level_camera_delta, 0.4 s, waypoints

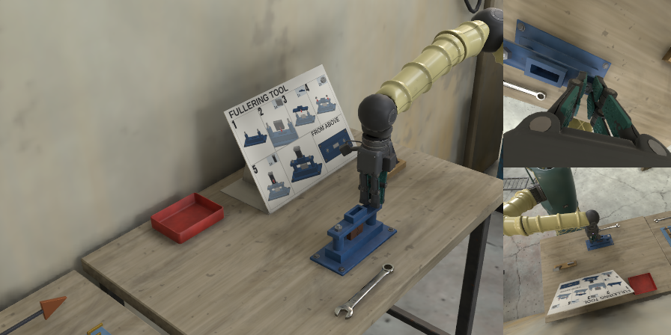R 253 878 1338, 0 100 1, 60 0 80, 13. Base. Camera 988, -3 50 86, 100 5 0

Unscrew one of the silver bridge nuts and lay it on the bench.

R500500500499489500494 B501500500
